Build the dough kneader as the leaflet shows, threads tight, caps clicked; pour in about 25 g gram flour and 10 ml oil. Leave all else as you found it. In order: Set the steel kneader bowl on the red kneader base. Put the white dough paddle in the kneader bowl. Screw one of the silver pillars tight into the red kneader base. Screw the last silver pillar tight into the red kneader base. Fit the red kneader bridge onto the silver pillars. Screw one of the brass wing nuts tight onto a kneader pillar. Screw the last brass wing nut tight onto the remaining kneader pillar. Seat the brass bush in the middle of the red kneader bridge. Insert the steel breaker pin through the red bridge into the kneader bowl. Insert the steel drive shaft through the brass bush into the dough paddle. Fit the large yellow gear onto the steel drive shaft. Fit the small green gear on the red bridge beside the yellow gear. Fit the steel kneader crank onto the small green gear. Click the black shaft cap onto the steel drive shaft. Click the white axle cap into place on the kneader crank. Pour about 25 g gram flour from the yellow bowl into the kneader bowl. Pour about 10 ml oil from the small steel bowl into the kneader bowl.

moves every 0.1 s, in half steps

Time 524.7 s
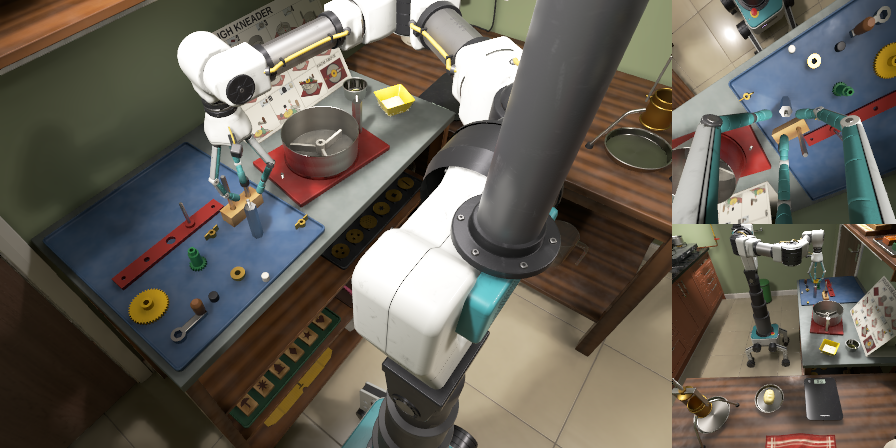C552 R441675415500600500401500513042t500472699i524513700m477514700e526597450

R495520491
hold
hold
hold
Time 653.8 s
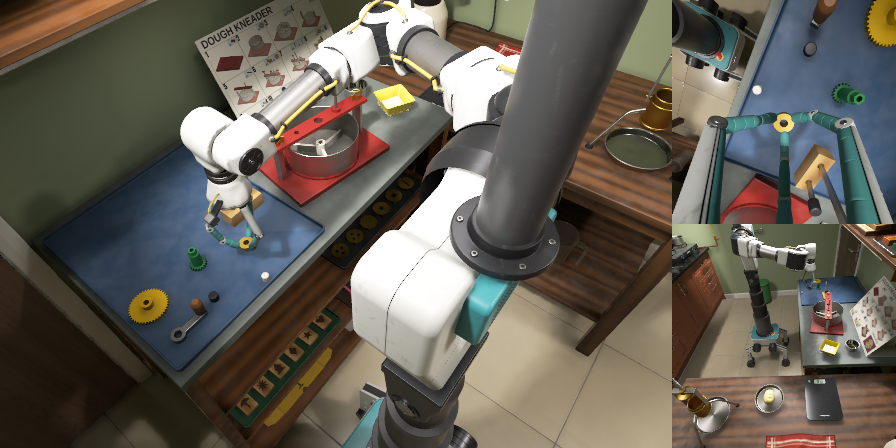C552 R440697397499600500426500567024t500482698i515510699m484510698e519607447

R557448620
R557448620i470478484m530480485
R555448621
R555450621502500499500e597470516
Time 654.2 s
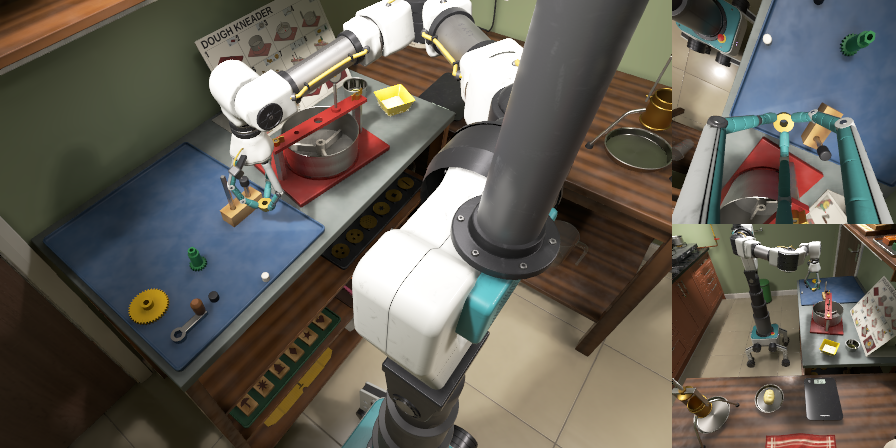C552 R449688418499600500426499567024t500482698i515509699m484510698e536601452

R554448619503500501500e593472510
R555448621e592474507
R557450620e585478503
R555450621e580478500
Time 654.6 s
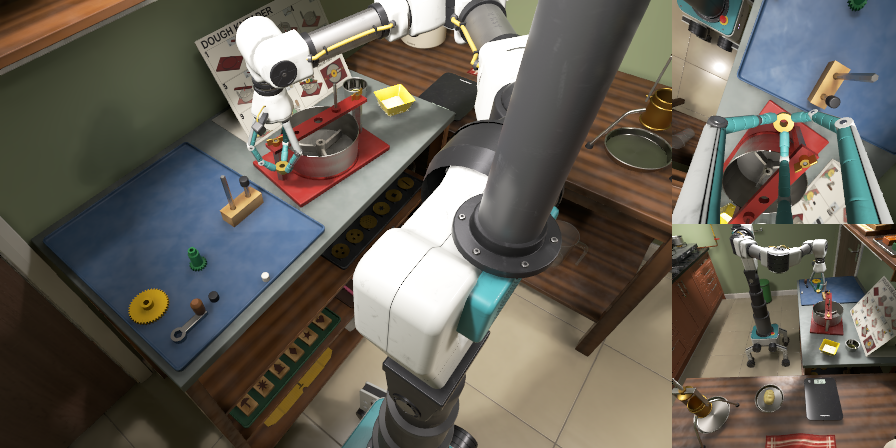C552 R458680439498600501426498567024t500482698i515509699m484510698e551597453

R554450619502500499500e568482497
R555450621503500501500e566484496
R557456622t500524491m530479485e559488494
R558464624e551490495
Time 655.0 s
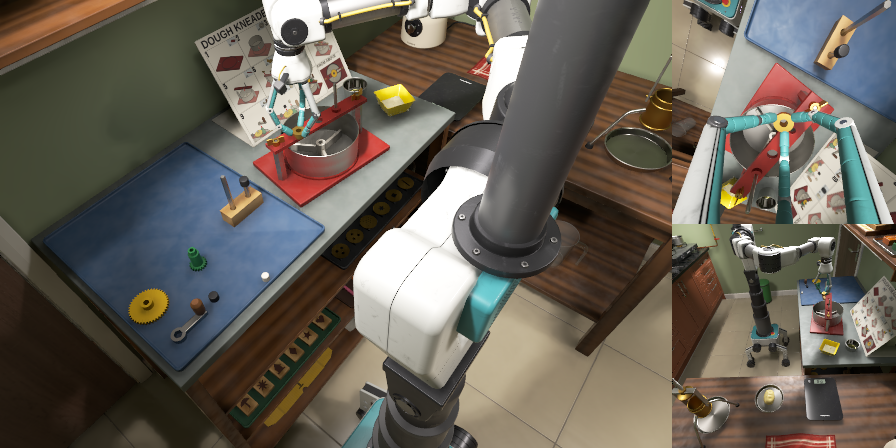C552 R469672462497600501426497567024t500481698i515509699m484510698e562594453

R556472619
R551478610
R539492584502500499500i471478485
R526508555
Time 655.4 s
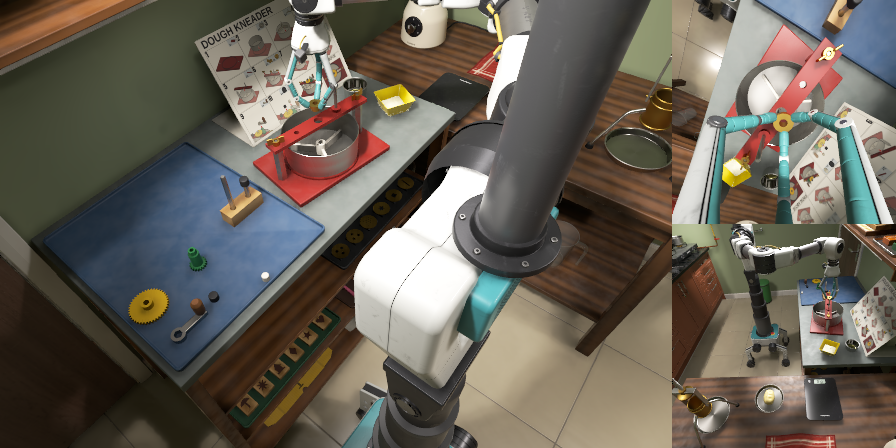C552 R477668481497600501426497567024t500481698i515509699m484509698e567593452

R512518526
R504516507
R501510497m529480486
R501506496503500501500
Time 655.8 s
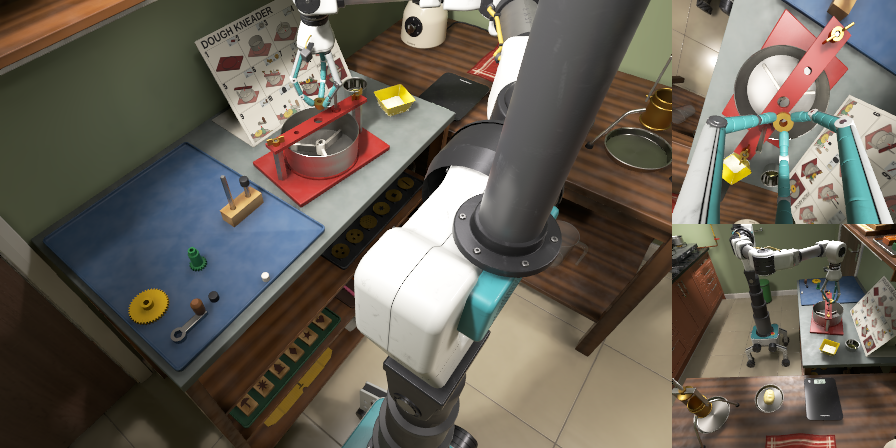C552 R479671485497600502426496567024t500481698i516508699m484509698e568594452

hold
hold
hold
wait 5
R496504489497500499500i471478485m529479486
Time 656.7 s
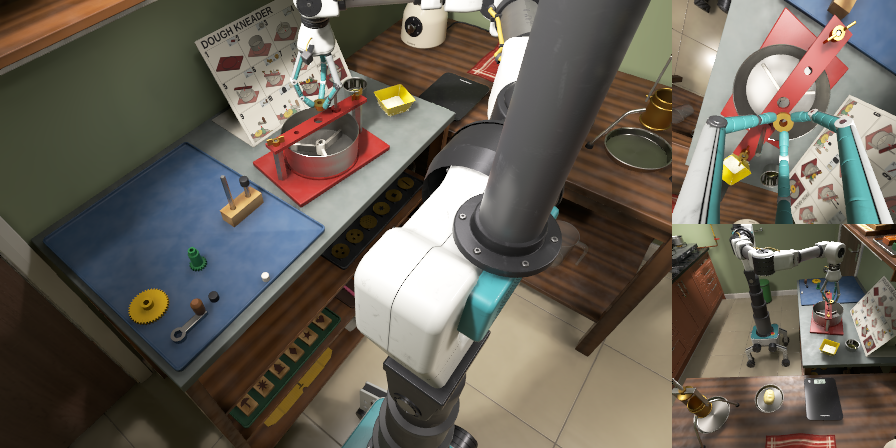C552 R479672485496600503426495567024t500481698i515508699m484509698e568594452

R493510477497500497500
R490516469495500497500
R490516468495500497500
R495512477
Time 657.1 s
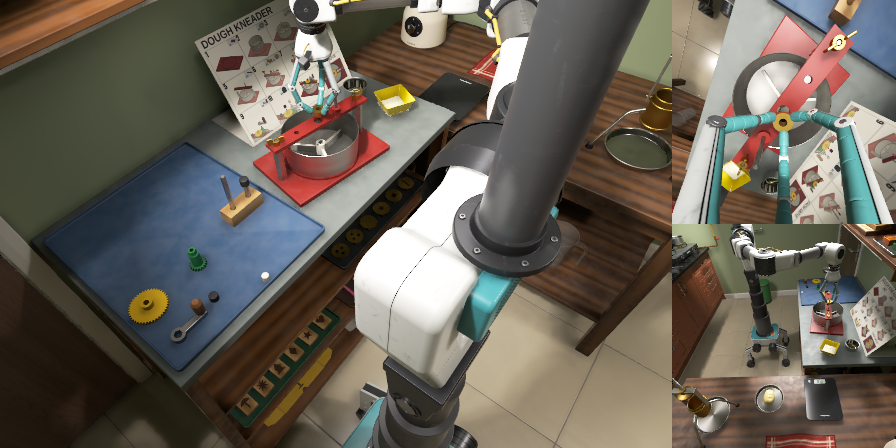C552 R478674482498600501426498567024t500480698i516508699m484508698e567595452

R497508484
R500506492
R501506496
R501506497i471478485m528479486
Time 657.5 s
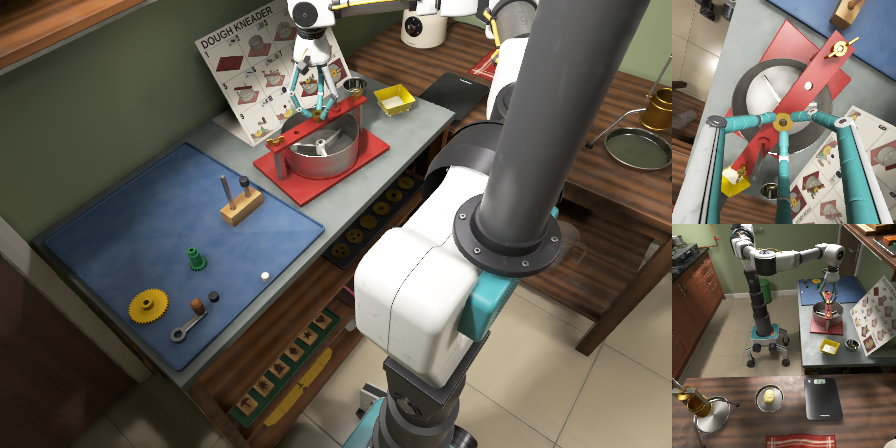C552 R477676480498600499426499567024t500480698i516508699m484508698e566596452

R501508497
R499508496
R501508496
hold
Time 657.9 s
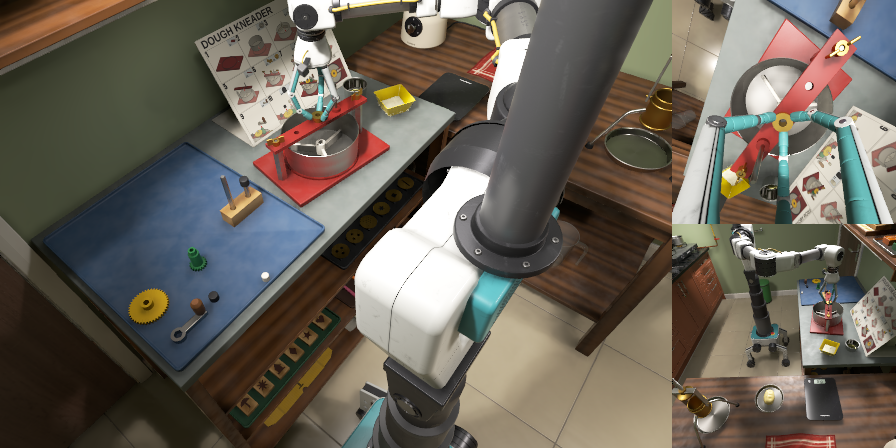C552 R477677480498600499426499567024t500480698i516507698m484508698e566596452

R501508497
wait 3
R501506497
R503508497
R503510497
R503512497
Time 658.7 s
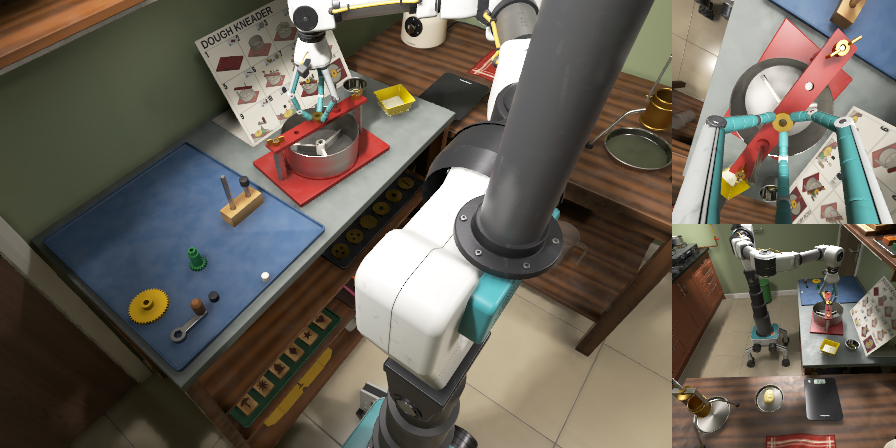C552 R477678480498600500426499567024t500480698i516508698m484508698e566596452

R501514497
R501516497t500526491i473478486m527479487
hold
hold
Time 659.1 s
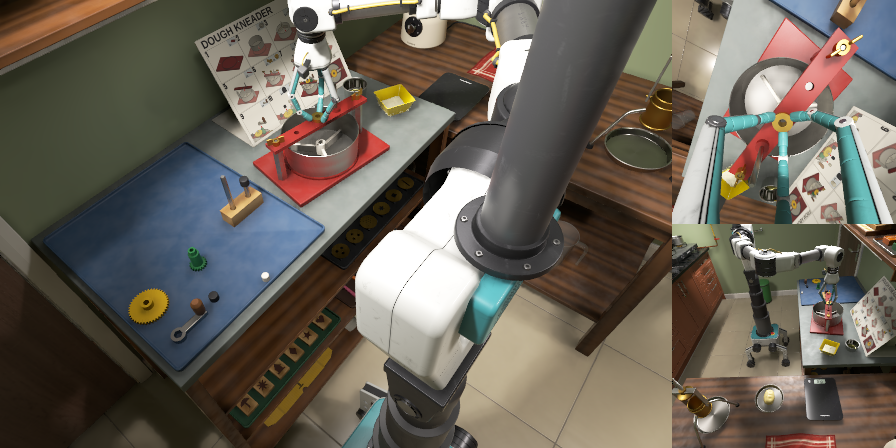C552 R477678480498600500426498567024t500480698i515507698m484507698e566597452

hold
R503512497
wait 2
R503506497
R501500497
R501498497
hold
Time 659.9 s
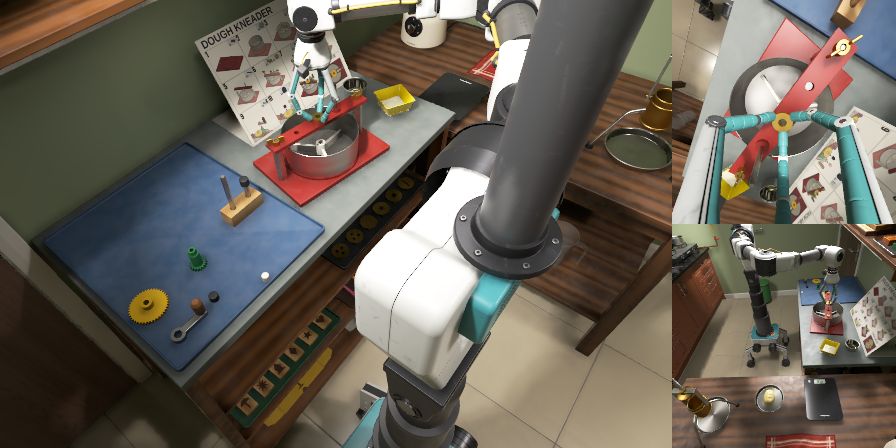C552 R477678480498600499426499567024t500479698i516507698m484507698e566597452

hold
Rt500520494i480484491m521484491
Rt500507498i493494497m507495497
Rt500499500i501500500m499500500
Rt500499500i501500500m499501500
Rt500499500i501501500m499501500
R501500496t500499500i501500500m499500500
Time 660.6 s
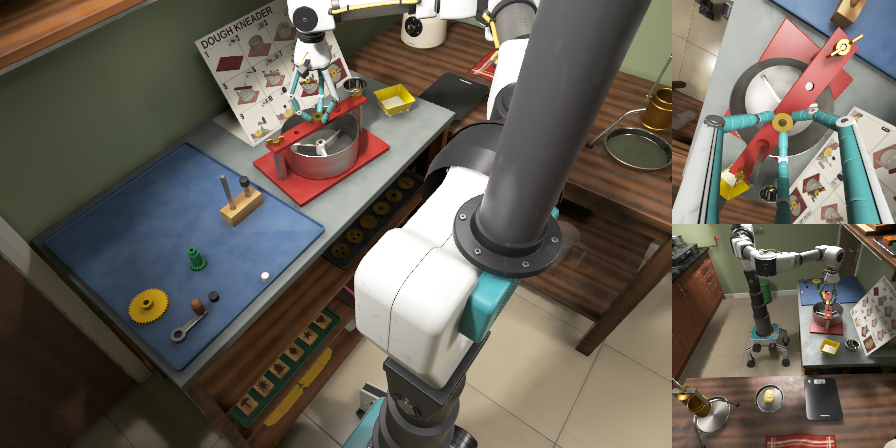C552 R477679480498600499426499567029t500477699i518508698m482509698e566597452

R501498496i501500500m499500500
R501492496
R501484496t500501500
R501480496501500497500e498486501
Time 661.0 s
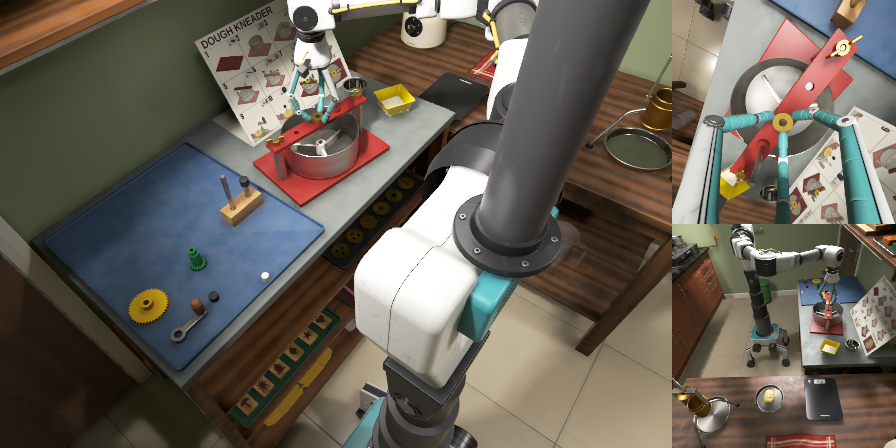C552 R477678480498600499426499567030t500477699i519509699m481509698e566596452

R503480495e496486501
R501484496501500496500i501501500m498501500e494492500
R501490496t500499500i502503500m498502500
Rt500498501i503503501m498503501
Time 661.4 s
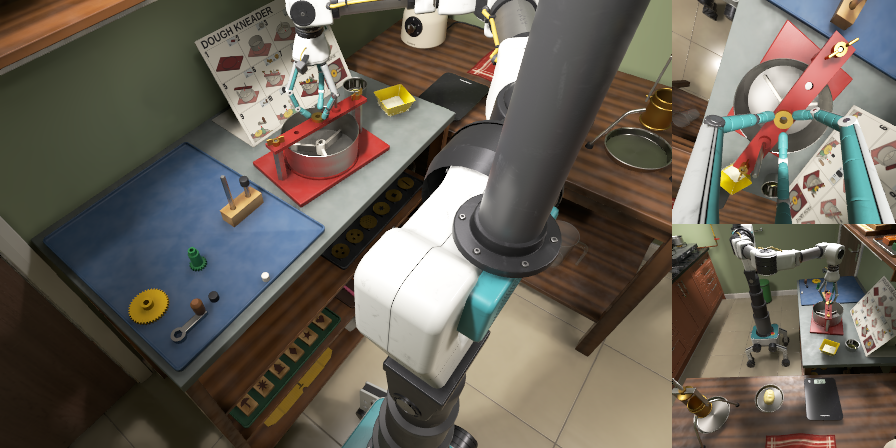C552 R477676479500600500426500567033t500477699i520511699m479510699e565595453

hold
Ri501501501
Rt500499500i500501500
Ri500501500
hold
Rt500505500i496498500m504498500
hold
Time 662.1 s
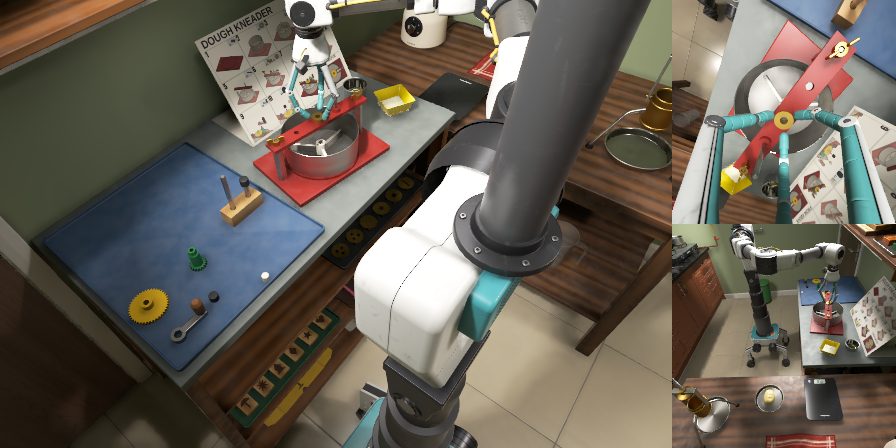C552 R478676479500600500426500567032t500478699i519511700m481511699e565595453

Rt500505500i496497500m504498500
Rt500505500i496497500m504498500
Rt500505500i496498500m504498500
Rt500505500i495498500m504498500
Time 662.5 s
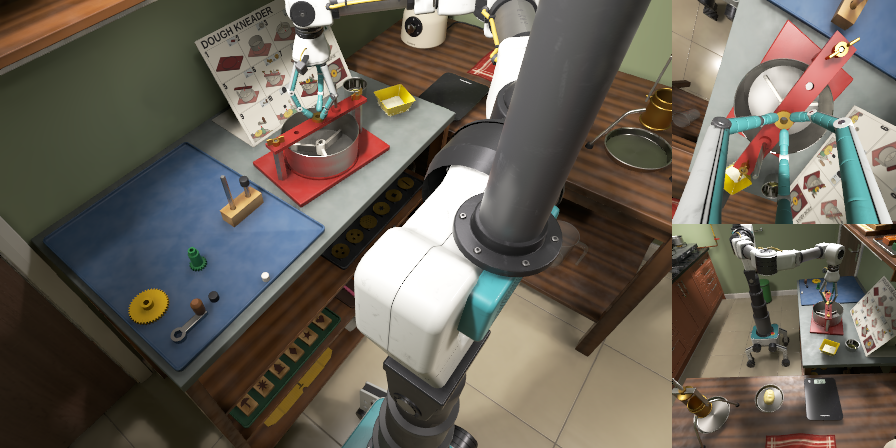C552 R478676479500600500426500567020t500484699i514508700m486508699e565595453

Rt500505500i495498500m504498500
Rt500505500i496497500m504498500
Rt500505500i496497500m504497500
Rt500505500i496497500m504497500
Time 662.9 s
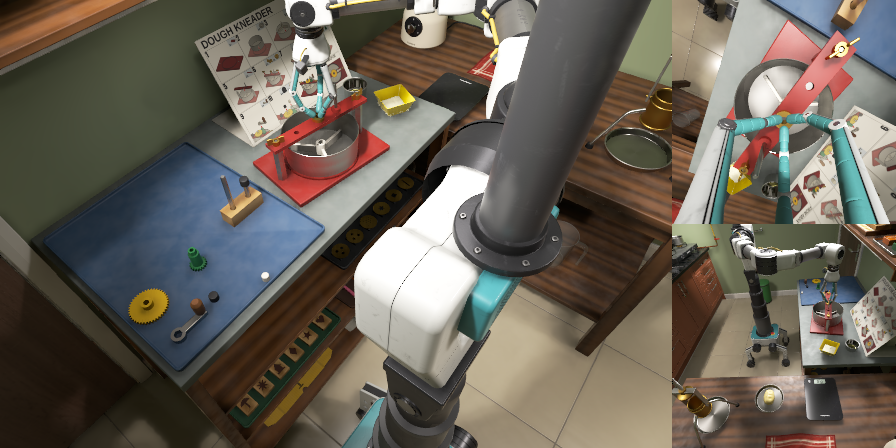C552 R478676479500600500426500567007t500491699i509505700m491505699e565595453

Rt500505500i495498500m504498500
Rt500505500i495498500m504498500
Rt500504500i495498500m504498500
Ri499499500m504497500
R501502497t500504498i494496497m505497497
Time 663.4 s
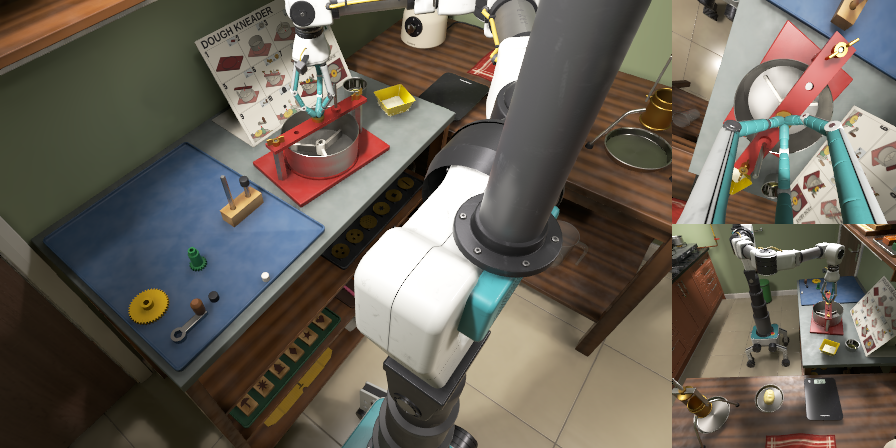C552 R477675479500600500426500567000t500495700i506504700m494504700e565595453

R501508497t500506498i492495497m507496497
R501516496t500506498
R501522497m506496498
R501530497t500509497i489494496m510494496
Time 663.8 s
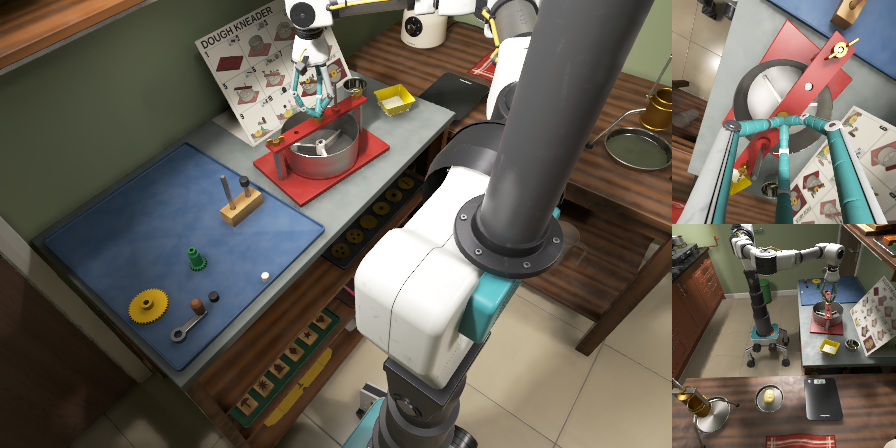C552 R477676479499600500426500567000t500496700i505503699m495503699e565595453

R501536497t500516493i480488491m519489491
R504536499t500522490i473484486m526485487
hold
hold
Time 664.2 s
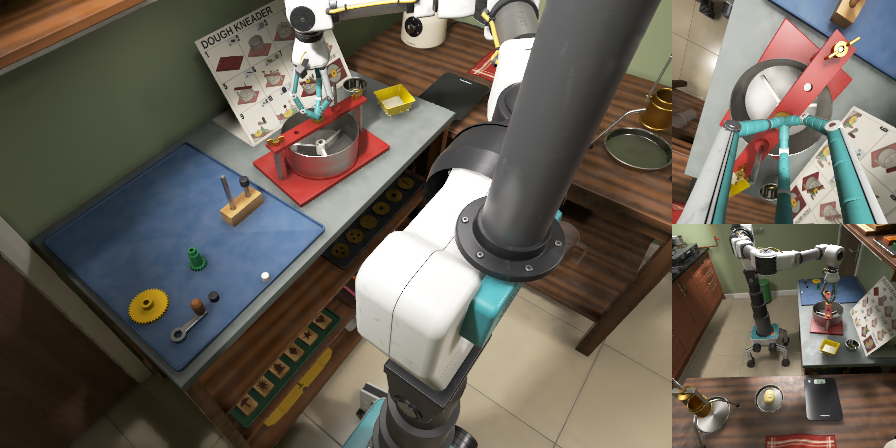C552 R477677479499600500426499567000t500496699i504502698m496502698e565596453

hold
hold
hold
R505514496t500518492i477488490m521488490
R505500496t500503496i493497496m506497496
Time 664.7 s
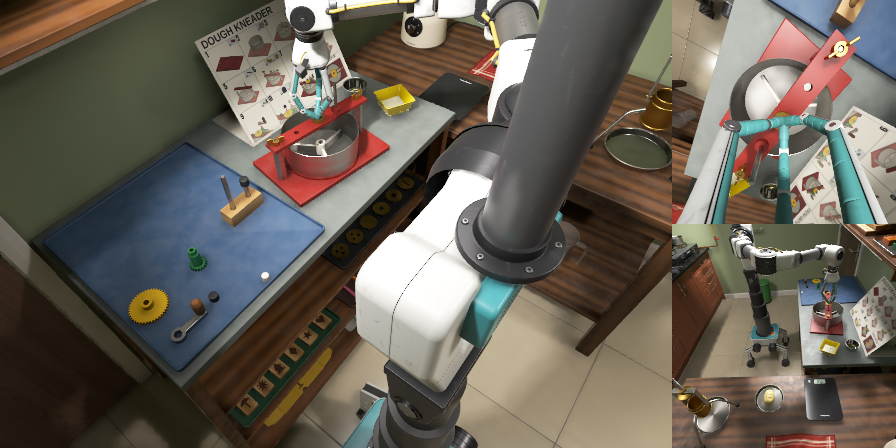C552 R477677479499600500426499567000t500496699i504502698m496502698e565596453

R505476496t500486500i510507501m489506501
R500452492t500480501i517510502m483510502
R482440476m485509502
R463446455e476480503
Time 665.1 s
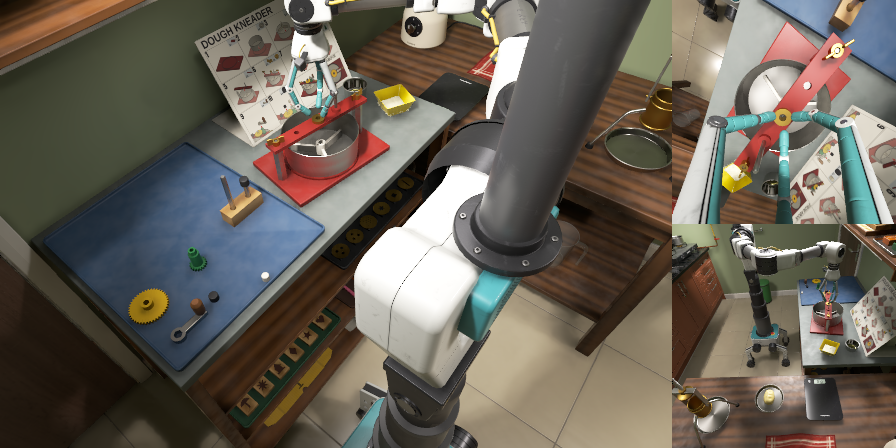C552 R477672479500600499426500567032t500477699i519511700m481511699e565594453

R437468434e453486504
R418482419e439490505
R409494409e428494504
R405496404
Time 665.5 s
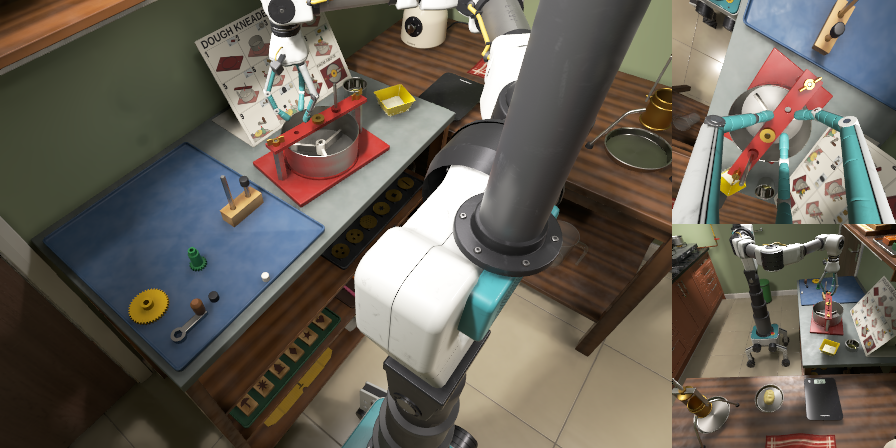C552 R467669469500600500426500567036t500475700i521512700m479512699e555592453

R405498404
R405498404
R407508405e413504492
R410520409e412508488
